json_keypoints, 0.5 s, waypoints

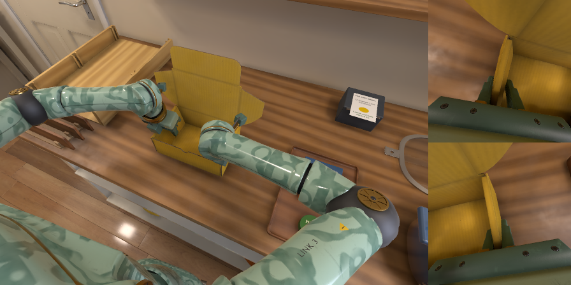R 507 -183 26, 45 -4 -89, -9 -100 0, 9. L 531 32 32, 28 -4 -96, -8 -100 1, 27. Base. Camera 144 -269 605, 55 20 -81, 32 -95 -3
{"right": {"points": [453.6, -178.1, 133.2, 508.8, -168.9, 26.1, 506.1, -197.8, 26.1]}, "left": {"points": [497.7, 36.4, 146.8, 529.1, 8.8, 32.0, 532.9, 55.5, 31.4]}, "base": [0.0, 0.0, 0.000]}

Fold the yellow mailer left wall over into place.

{"right": {"points": [453.3, -180.3, 132.9, 507.8, -175.1, 25.7, 506.0, -195.0, 25.7]}, "left": {"points": [480.7, 44.3, 142.7, 533.7, 25.9, 35.7, 535.8, 53.6, 35.6]}, "base": [-0.2, -0.1, 0.000]}
